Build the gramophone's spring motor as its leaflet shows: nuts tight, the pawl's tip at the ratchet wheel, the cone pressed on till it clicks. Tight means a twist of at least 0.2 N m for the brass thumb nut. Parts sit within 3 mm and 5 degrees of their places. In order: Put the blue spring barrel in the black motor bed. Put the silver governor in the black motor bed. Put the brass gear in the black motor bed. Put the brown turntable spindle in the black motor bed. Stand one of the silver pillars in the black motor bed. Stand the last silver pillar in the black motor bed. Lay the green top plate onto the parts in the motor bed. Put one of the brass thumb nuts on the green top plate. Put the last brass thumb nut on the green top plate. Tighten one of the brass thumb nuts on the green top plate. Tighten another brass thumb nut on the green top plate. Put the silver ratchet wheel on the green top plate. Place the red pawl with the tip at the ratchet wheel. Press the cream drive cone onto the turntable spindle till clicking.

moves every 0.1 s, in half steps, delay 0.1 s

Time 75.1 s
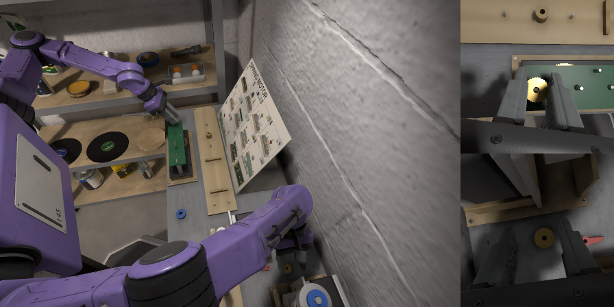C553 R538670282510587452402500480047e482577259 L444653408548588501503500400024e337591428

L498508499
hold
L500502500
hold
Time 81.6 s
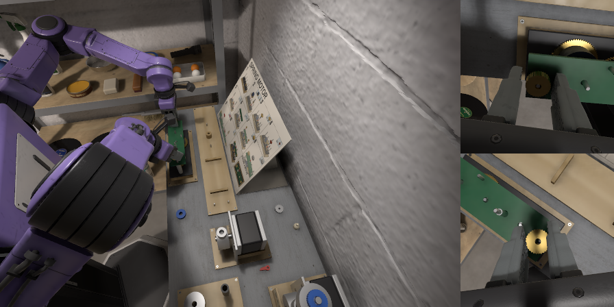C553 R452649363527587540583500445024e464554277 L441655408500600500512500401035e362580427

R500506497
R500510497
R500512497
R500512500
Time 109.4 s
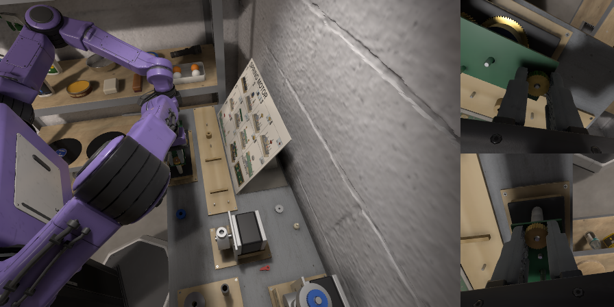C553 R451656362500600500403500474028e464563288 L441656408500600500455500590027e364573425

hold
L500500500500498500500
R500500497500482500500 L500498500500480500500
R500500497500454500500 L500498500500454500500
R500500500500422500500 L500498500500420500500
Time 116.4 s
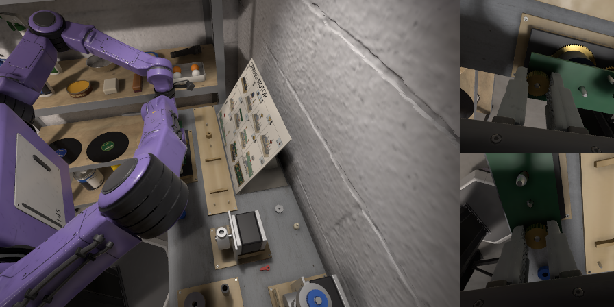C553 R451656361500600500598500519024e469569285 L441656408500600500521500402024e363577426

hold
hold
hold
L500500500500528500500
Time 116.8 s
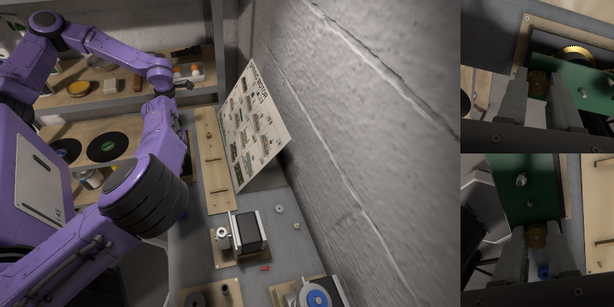C553 R451656361500600500598500519024e469569285 L441656408500600500529500404024e363577426

L500500500500556500500
L500500500500566500500
L500500500500556500500
L500500500500540500500
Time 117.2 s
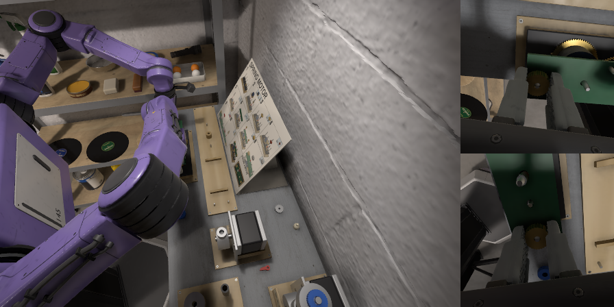C553 R451656361500600500598500519024e469569285 L441656408500600500506500400024e363576426

L500500500500530500500
L500500500500520500500
hold
hold
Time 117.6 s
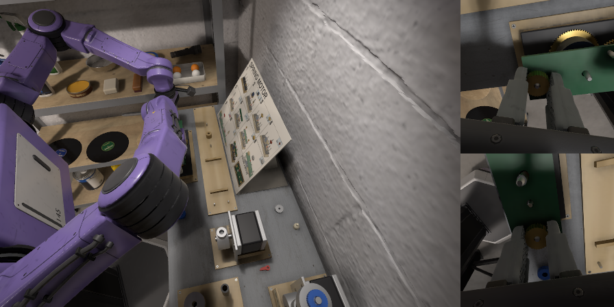C553 R451656361500600500598500519024e469569285 L441656408500600500486500401024e363576426

hold
R500500500500520500500
R500500500500538500500
R500500500500498500500
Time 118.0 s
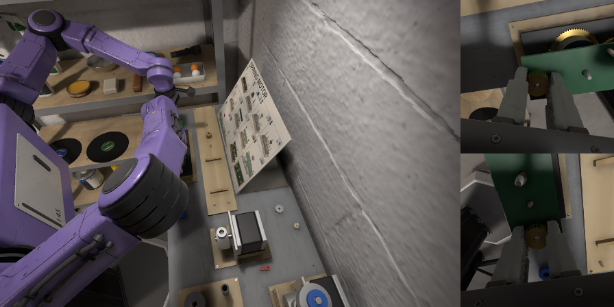C553 R451656361500600501599500514024e469569285 L441656408500600500485500401024e363576426

hold
R500500500500480500500
hold
hold
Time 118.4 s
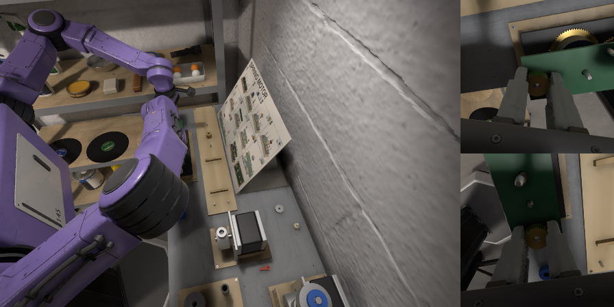C553 R451656361500600500599500517024e470570285 L441656408500600500485500401024e363576426

R500500500500530500500
R500500500500558500500
R500500500500566500500
R500500500500554500500
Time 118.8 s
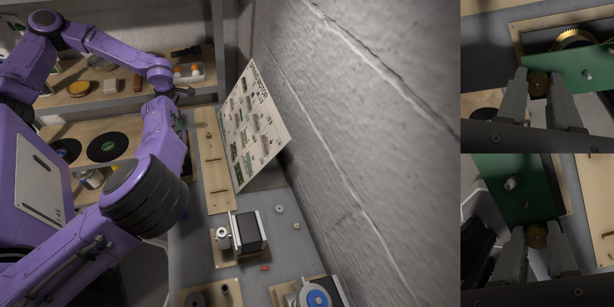C553 R451656361500600501600500498025e470570285 L441656408500600500485500401024e363576426

R500500500500540500500
R500500500500530500500
R500500500500518500500
hold
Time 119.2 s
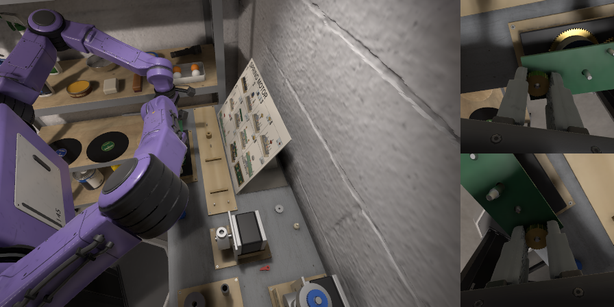C553 R451656361500600501597500475024e469569285 L441656408500600500485500401024e363576426

hold
hold
R500500500500502500511 L500500500500500500511
hold
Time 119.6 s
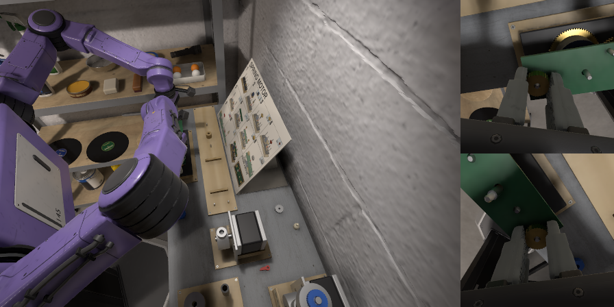C553 R451656361500600501596500473024e469569285 L441656408500600500485500401026e363576426

hold
hold
R500496500 L500496500
R501474498 L500482503500498497500
R507448498504500498500 L499464507499496492500
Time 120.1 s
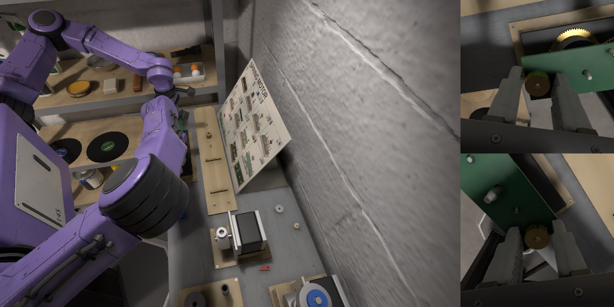C553 R451656361500600501596500473035e469569285 L441656408500600500485500401035e363576426

R525424492510500498500 L499452520498492483500
R548414483514500496500 L498448537496488473503
R578424472517498496500 L496448554497486466500
R605444462518498494500e524480408 L497450566498484462505
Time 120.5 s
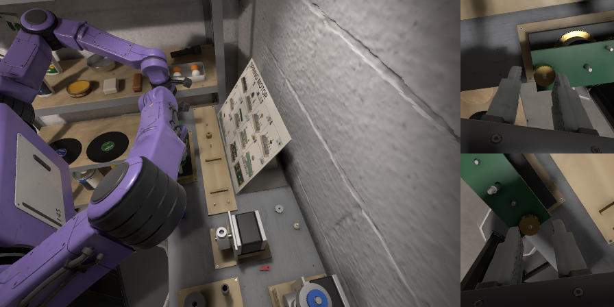C553 R454645360501600505596500473035e470564279 L441649411509600499489500401038e356576426

R621470458519498495500e527494405 L497452573499484460500
R629490454519498495503 L495454574499482460500
R629506451519498495500 L494460570500484463500
R629518451519500493500 L493470565500486466500
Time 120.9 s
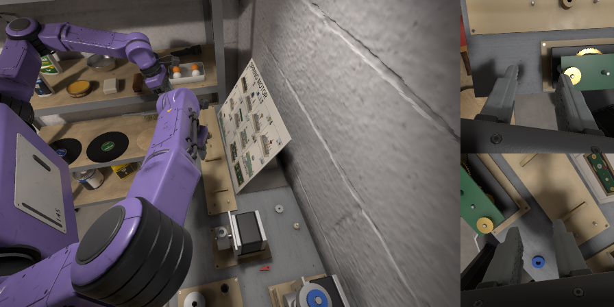C553 R474638354504599517597501474038e475562263 L440641423531595500498500400043e339583427

R628528453519500493500 L495482553502488473500
R627534455519500493503 L497492541501490480503
R624540455519498495500 L498498524502494488500
R624546455519498495500 L500500513
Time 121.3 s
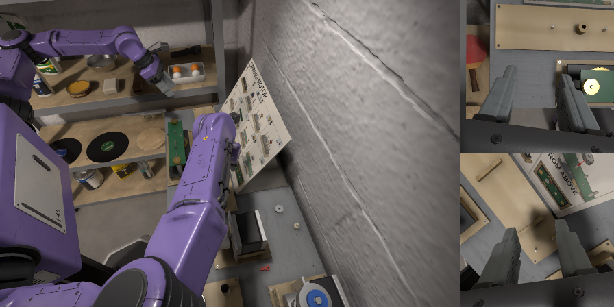C553 R495642346507596528597500475041e479569250 L439636433548588503506500400046e330590426

R622552453521498494500
R620558457521500494503
R614564457521500494500
R609570460519500493500
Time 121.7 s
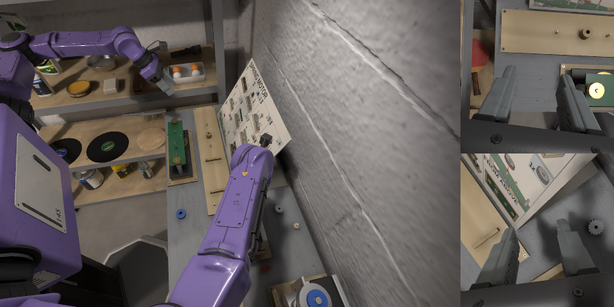C553 R516650338509592539597501476044e482579241 L439636434550587504507500400046e328591426

R593574466518500494500
R576572475515500494500
R551566483514500496500
R532554490511500496500
